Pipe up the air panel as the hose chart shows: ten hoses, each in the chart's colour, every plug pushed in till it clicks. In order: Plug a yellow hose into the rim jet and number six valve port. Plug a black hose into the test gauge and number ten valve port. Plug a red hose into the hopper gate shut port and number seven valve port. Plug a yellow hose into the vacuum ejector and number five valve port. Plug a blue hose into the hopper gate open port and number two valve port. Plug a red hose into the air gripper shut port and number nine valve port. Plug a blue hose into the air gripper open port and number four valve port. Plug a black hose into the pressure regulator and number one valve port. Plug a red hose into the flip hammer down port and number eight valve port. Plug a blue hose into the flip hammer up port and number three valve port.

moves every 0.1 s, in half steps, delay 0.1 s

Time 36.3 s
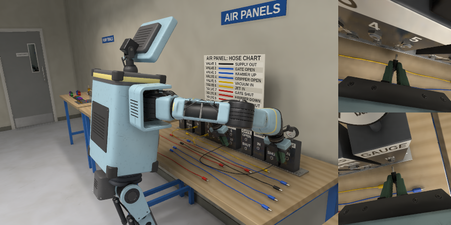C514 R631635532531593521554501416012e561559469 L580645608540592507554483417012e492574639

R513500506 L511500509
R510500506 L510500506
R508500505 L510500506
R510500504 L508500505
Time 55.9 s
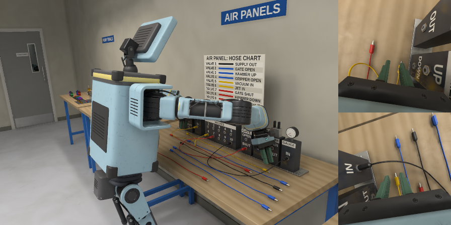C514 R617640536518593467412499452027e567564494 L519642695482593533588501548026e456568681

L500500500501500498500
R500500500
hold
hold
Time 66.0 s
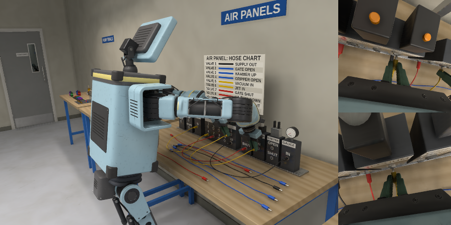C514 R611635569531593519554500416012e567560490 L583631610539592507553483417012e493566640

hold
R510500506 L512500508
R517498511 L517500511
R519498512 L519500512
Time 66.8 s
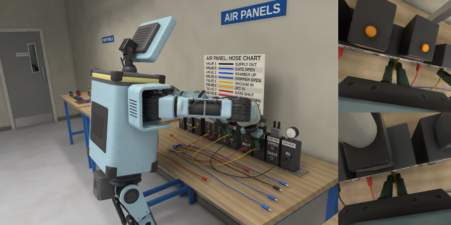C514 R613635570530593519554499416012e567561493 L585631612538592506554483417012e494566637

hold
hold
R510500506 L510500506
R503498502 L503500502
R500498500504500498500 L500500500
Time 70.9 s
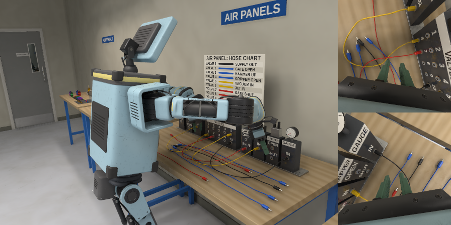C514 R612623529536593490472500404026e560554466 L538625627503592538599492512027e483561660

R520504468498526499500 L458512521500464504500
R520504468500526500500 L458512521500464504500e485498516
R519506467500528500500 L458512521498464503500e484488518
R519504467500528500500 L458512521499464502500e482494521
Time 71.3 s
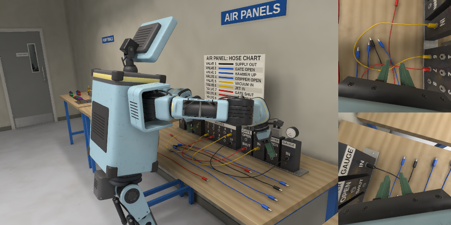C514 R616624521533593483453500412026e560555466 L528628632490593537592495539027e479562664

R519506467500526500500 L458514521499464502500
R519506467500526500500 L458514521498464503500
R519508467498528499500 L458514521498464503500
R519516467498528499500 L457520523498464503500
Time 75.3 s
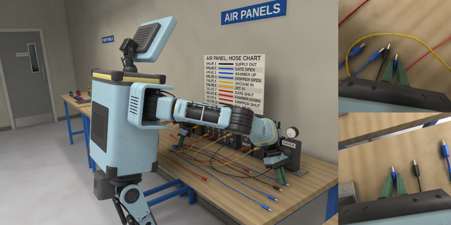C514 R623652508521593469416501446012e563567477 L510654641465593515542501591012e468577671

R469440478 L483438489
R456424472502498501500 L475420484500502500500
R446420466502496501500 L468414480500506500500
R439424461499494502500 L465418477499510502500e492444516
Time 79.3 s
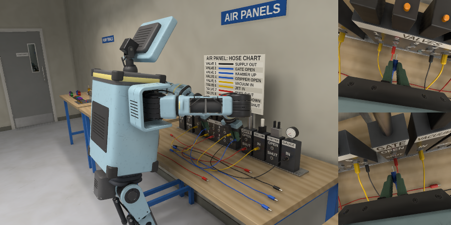C514 R591626584531593520554500416012e568557498 L556629637531593520554500416012e477554666

R507512504 L507512504
R502504501
hold
hold
hold
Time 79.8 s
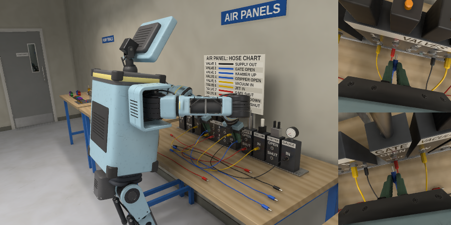C514 R593628585532593520554500416012e568558500 L557631638531593520554500416012e478556665

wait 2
R510500499 L504500509
R520500498 L507498519
R522500500 L509498520
R518500502 L509500515500502500500
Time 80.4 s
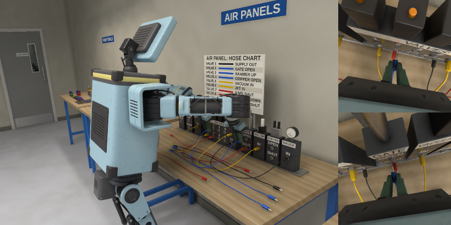C514 R595628585532593520554500416012e568559500 L558631640531593520554500416012e478556666

R514500504 L511500512
R511500505 L512500508
R510500506 L511500505
R510500506 L508500505
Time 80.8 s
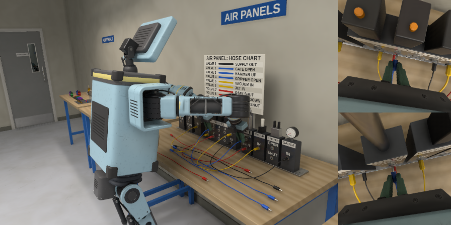C514 R598628586532593520554500416012e568559501 L560631643531593520554500416012e478556665

R508500505 L507498504
R510500504500500500500 L507500504
L507500504
hold
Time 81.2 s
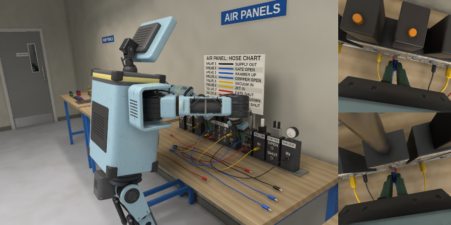C514 R599628587531593520554500416012e568559502 L561631643531593520554500416012e479557665

hold
R510500506 L510500506
R517500511 L517500511
R520500513 L519500512
R520500513 L520500513
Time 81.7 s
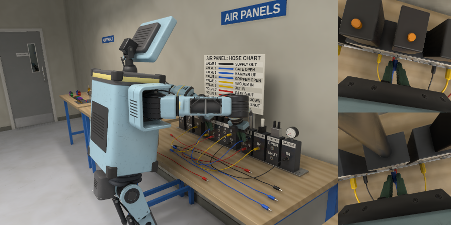C514 R600628588531593520554500416012e568559503 L562631644531593520554500416012e479557664

R522500514 L522500514
R520500513 L520500513
hold
hold
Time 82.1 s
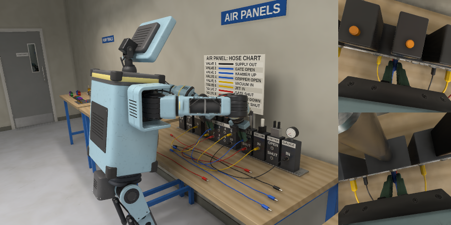C514 R601628588530593519554500416012e568559505 L564631645530593520554501416012e480558663

hold
R510500506 L510500506
R502500501 L503500502
R498500499 L500500500
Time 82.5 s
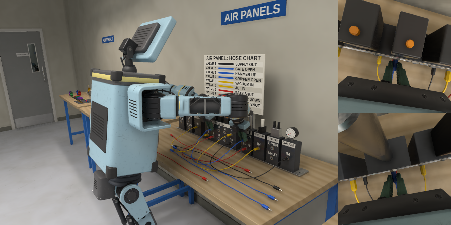C514 R601628588531593520554500416012e568559505 L564631645530593520554500416012e480558663

R497500498 L498500499
L498500499
hold
hold
hold
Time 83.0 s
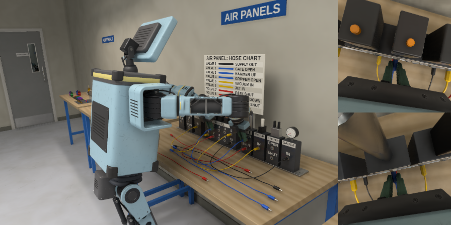C514 R601628588531593521554500416012e568559504 L564631645531593520554500416012e479557664

R497500498500500500514 L497500498500500500515
hold
hold
L500498500
R500496500 L500496500
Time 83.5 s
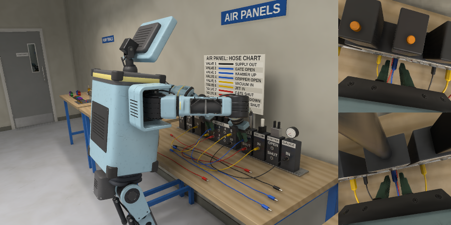C514 R601628588531593521554500416026e568559503 L563631644531593520554500416027e479557664

R490484494 L490486494
R477470483500502500500 L474470488500498500500
R464456467500510500500 L453456489500490500500
R458450454500518500500 L434452496500482500500
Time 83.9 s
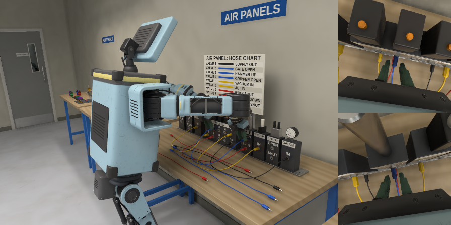C514 R599625586532593521554500416026e568557501 L561628643531593520554500416027e478555666

R467464451500526500500 L429466514500474500500
R479486451499534502500 L435486532500466500500
R487500454499538502500 L438500541499462502500
R492502457498538499500 L442502543499462502500e467490526
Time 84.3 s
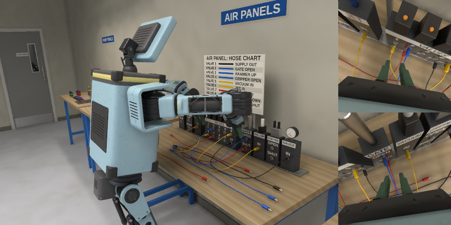C514 R591618576535593515537501407026e567554492 L546620645528593526569500427027e470549673

R495504459498538499500 L444502543500464500500
R497504460500538500500e499496490 L446502544500464500500
R500504462500538500500 L449504546500464500500
R502506463499538502500 L451506547500464500500
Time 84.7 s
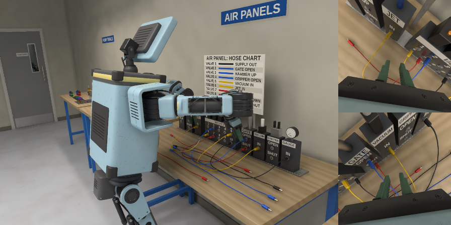C514 R590619567538593504509500400026e567554489 L534621655519593532586500449027e462548679

R504510464499536502500 L451506547500464500500
R505510465500536500500 L453506548499462502500
R507510467498538499500 L453508548499462502500
R508508465498538499500 L454506549502464501500
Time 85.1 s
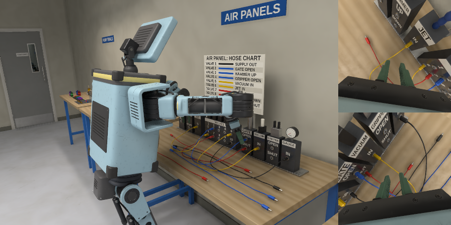C514 R591620559537593494481501402026e567555487 L523622665510593536597500475027e455549683

R509510468500536500500 L454508549500464500500
R509510468500538500500 L454508549500464500500
R506510468500538500500 L455508548500464500500
R509510468500536500500 L455508548500464500500e469498511
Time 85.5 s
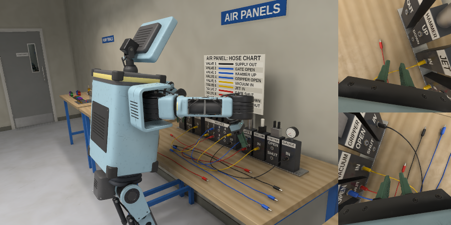C514 R593622552533593483454500411026e567556486 L513624676499593537600500503027e447551687

R510516466498536499500 L454512549500464500500
R507522467498538499500 L454518549500464500500
R506532468500538500500 L454534549500464500500
R506544468500536500500 L457550546500466500500
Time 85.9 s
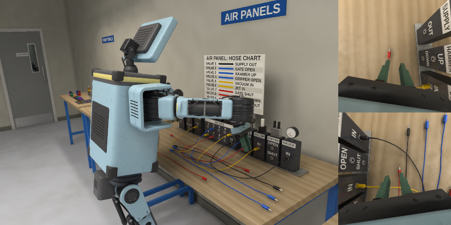C514 R594626544527593474431500428026e566558485 L503626687489593535595500530027e440551689

R506554473500528500500e497518501 L465560537500472500500
R503556481500520500500 L474560526500480500500
R500542488500512500500 L485548516500488500500
R498530492500506500500 L489534510502492501500
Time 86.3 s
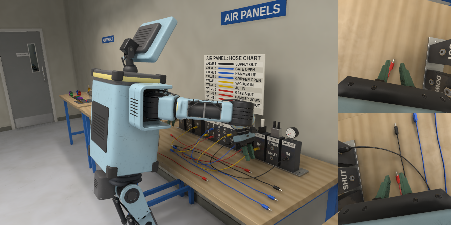C514 R596637539521593469417500445026e566562485 L496638695482593532587500550027e436557690

R501512498 L498512503
L500504500500500500500
R500500500500500500500
hold
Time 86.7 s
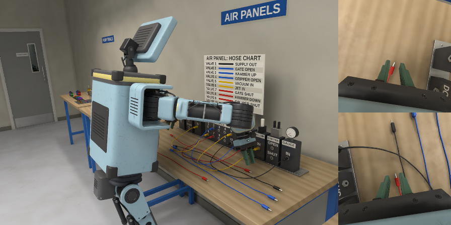C514 R596641538520593469415500447026e566564485 L494643696480593532585500553027e436559690

hold
R496508507500498500497 L504508493500506500496
R492518512 L507518485500512500500
R490528515500496500500 L511528479500518500500
R488532519500494500500 L514530478500520500500
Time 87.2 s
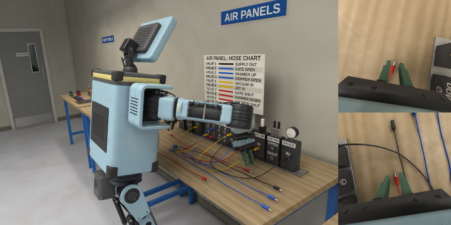C514 R595643539520593469415500447026e566565486 L495645694481593533587500549023e437560689

R490534515500494500500 L512532481500516500500
R494530510500496500500 L508532488500510500500
R496526502 L503528495
R499522502 L499522497
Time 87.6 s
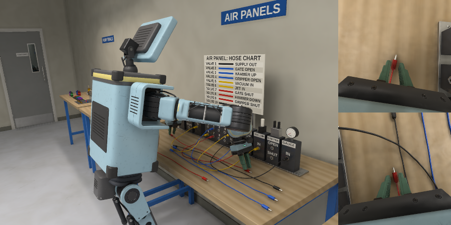C514 R593649542521593469417500444023e566569490 L497651691485593535592500538023e440563688

R500514500 L500512500
hold
hold
R500504500499500502477 L500504500500502500477
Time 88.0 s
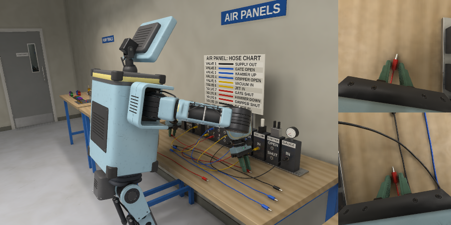C514 R593652542522593469417501443023e566570490 L497654690486593535593500538023e441565688

hold
hold
hold
hold
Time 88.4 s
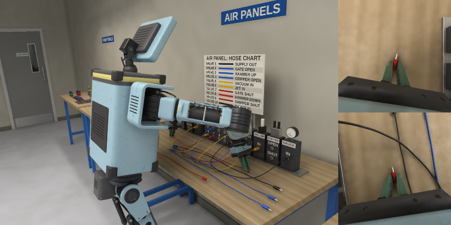C514 R593652543521593469417500443012e566570491 L497654690485593535593501537012e441565688

hold
R490488494 L495488497
R480468487 L487466491
R474440481 L474436486
R464424475500498500500 L462420478e456456513
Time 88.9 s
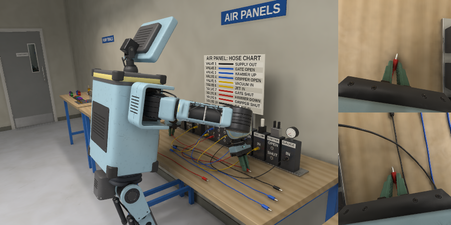C514 R591649541521593469418500443012e566569488 L496651689486593535593500537012e438563689

R453420470500496500500 L453414470500502500500e448454512
R446420466500494500500 L444416465499506502500e441460510
R439426459499490502500 L437424462499510502500
R429434452499486502500 L427432458501512503500
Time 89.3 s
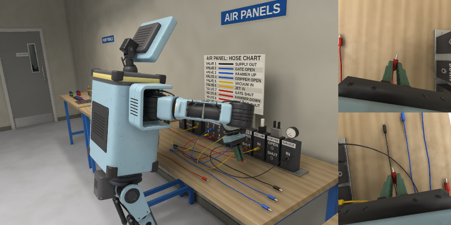C514 R581632535523593471420501441012e564561477 L487633683488593535594499535012e427554691

R422446448497482501500e477474440 L420444454501516503500
R420458447497476501500 L421458452501522503500
R435466456499472502500 L446468458501526503500
R457472470499470502500 L478472464501528503500
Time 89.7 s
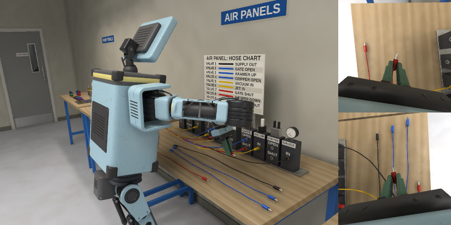C514 R565620525527593474429501430012e559556464 L471620673492593536597499522012e411550692

R489482488499466502500 L524480456500530500500
R515490502499464502500 L556490441500532500500e583482503
R528496508500462500500 L571496426500534500500e611480497
R533498512500462500500 L572496420500534500500
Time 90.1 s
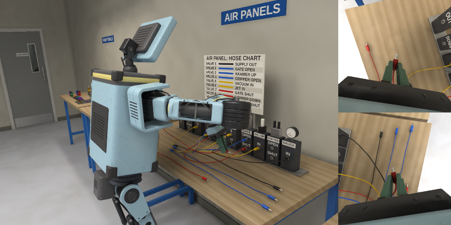C514 R561616521532593481449500414012e554555456 L473616663501593538600499500012e417548692

R539496518500464500500 L580496427498532499500
R544498523500466500500 L589500438498530499500
R551498528503466499500 L598498444498530499500
R552498526503466499500 L601498446498532499500e592490464
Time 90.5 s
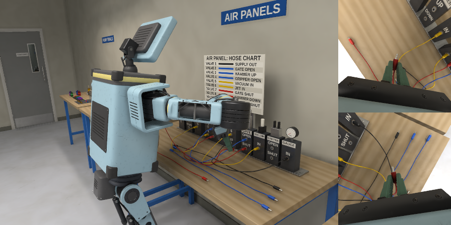C514 R569615525536593490474499403012e553554454 L491615647510593536597499476012e441546688

R550498525500466500500 L599498445499532497500
R550498525500466500500 L597496445499530497500
R550498525500466500500e502490504 L597496448498530499500
R550498525500466500500 L598498446498530499500
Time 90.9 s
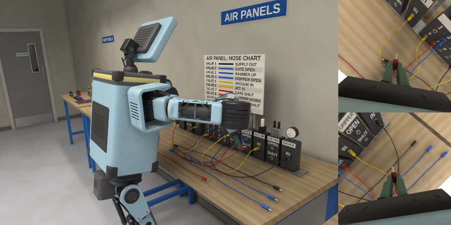C514 R581614531537593500499500400012e553554455 L513614635519593533589498454012e461545679

R549498527502466501500 L598496446499532497500
R548502526502466501500 L598500446501532498500
R550500525501466498500 L599500449500530500500
R552506526501466498500 L598506451498530499500
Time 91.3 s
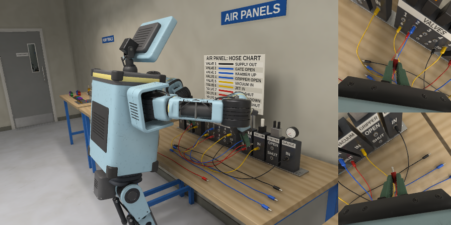C514 R592614536536593509525500403012e555553457 L534614624526593527575498434012e475545668

R554520527500468500500 L596520457499528497500
R553534529500472500500 L593536466499526497500
R548546528500478500500 L579552479498520499500
R543556525500484500500 L566562493498514499500
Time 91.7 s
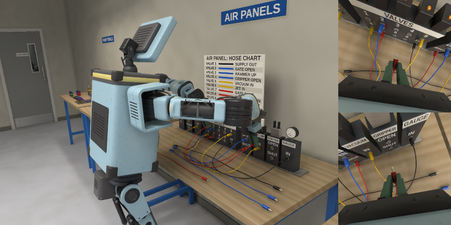C514 R603618542533593518547500412012e558554462 L555618614531593520560497420012e485550656

R536562521501492498500e518516535 L550570503501508498500
R531568518501496498500 L540574511501504498500
R525566516500498500500 L531574515
R522560514 L525566516
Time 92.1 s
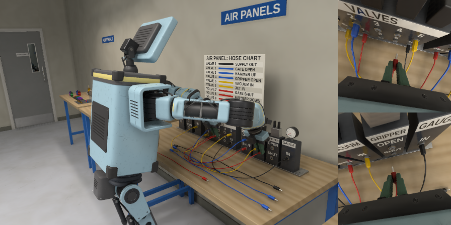C514 R612632547531593520554500416012e562558470 L567633613532593518554497416012e491560648

R517546511 L516552515
R510528506 L510532511
R503512502 L504514505
R500504500
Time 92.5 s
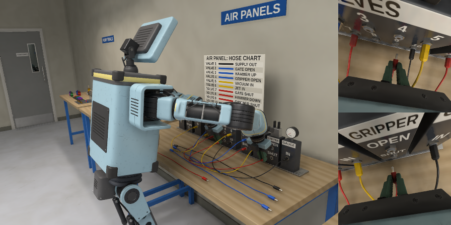C514 R616642550531593520554500416012e563563475 L571644616533593518554497416012e492567645

hold
hold
hold
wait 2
R510500499 L504500509
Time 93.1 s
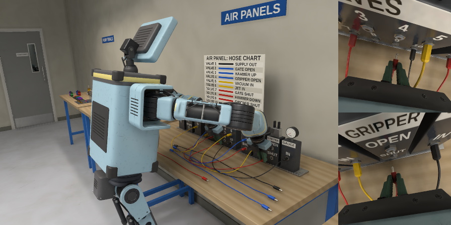C514 R616642550531593520554500416012e564563476 L571645616533593518554497416012e492568644

R521500501 L507500519
R522500502 L509500520
R519500503 L509500515
R515500502 L510500511
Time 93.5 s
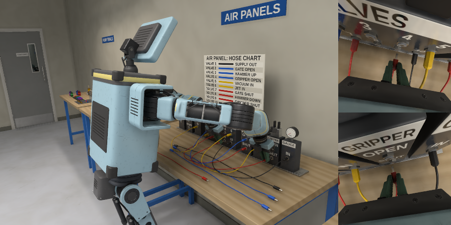C514 R620642550531593520554500416012e564563477 L573645619533593518554497416012e491568645

R511500505 L509500508
R510500506 L510500506
R510500506 L508500505
R508500505 L508500505
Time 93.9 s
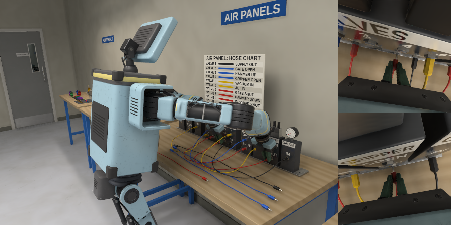C514 R622642551531593520554500416012e565564480 L575645621533593518554497416012e492568644

R507500507 L508500505
hold
hold
hold
R509500508 L510500506
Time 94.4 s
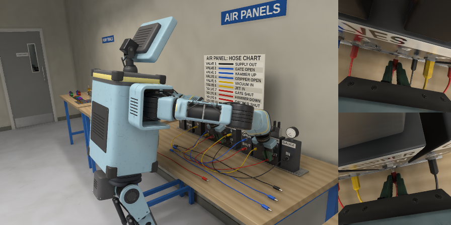C514 R623642551531593520554500416012e565564481 L575645621533593518554497416012e492569643

R517500511 L517500511
R520500513 L519500512
R520500513 L520500513
R522500514 L522500514
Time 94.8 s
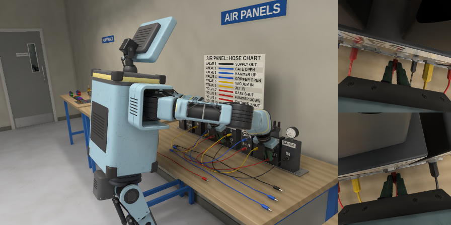C514 R624642552530593520554500416012e565564483 L576645622532593517554497416012e492569642

R520500513 L520500513
hold
hold
hold
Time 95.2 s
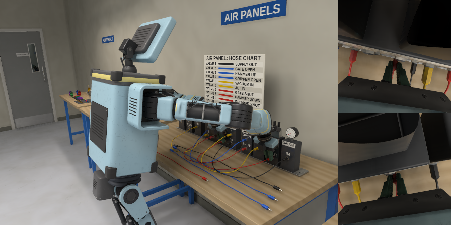C514 R625642552530593519554500416012e566565484 L577645623531593517554497416012e493570640

R510500506 L508500505
R503500502 L502500501
R499500502 L498500499
R497500501 L497500498
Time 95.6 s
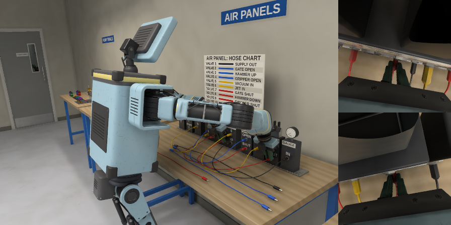C514 R625642552531593520554500416012e566564483 L577645623532593518554497416012e493569642

R497500501
hold
hold
R497500501500498500515 L497500498500502500514
hold
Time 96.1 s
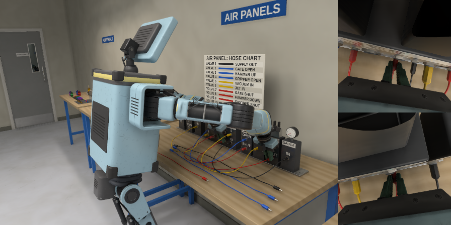C514 R625642553532593520554500416012e565564482 L577645623533593518554497416012e492569642

hold
hold
hold
hold
